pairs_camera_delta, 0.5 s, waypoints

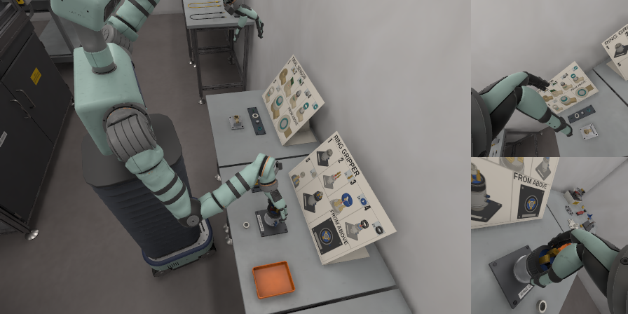R 153 200 929, -2 61 79, 51 69 -52, 69, tips 13 -1 104, 17 80 105, 3 80 105. L 45 -424 873, -2 62 78, -92 29 -26, 81, tips 13 10 103, 18 -89 104, 3 -90 105. Base. Camera 960, 2 -63 -78

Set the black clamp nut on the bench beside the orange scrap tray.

R: position x=-2 y=-1 z=+1 rotation rx=-1.7 ry=+12.7 rz=+16.4 grip=+1 thumb thumb_x=+0 thumb_y=+0 thumb_z=+0 middle middle_x=+0 middle_y=+1 middle_z=+0 | L: position x=+0 y=-1 z=+1 rotation rx=-0.1 ry=+0.0 rz=+0.0 | base forward=+0 left=+0 turn_left=+0.0
